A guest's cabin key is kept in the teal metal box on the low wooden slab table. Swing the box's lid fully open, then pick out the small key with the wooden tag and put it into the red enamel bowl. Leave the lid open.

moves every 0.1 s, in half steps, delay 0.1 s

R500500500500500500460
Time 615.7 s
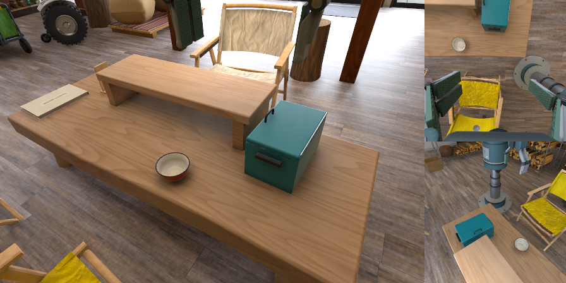C540 R507535344500600500585500448164e561339272

R504504510500498500460
R510510528500496500460
R517518548500482500500
R522522563500464500500
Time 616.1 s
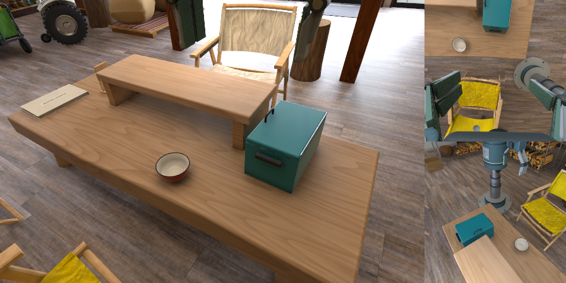C540 R508536348500600500587500451164e560340274

R525522566500452500460
R522520561503444499460
R520518556503442499460
R517518553503442499460
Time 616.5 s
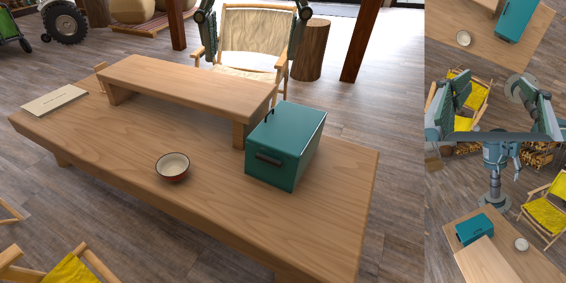C540 R513541362499600499599501488124e560345285

R519520553503442499460
R520518551503442499460
R519518553503442499460
R517518553503442499460
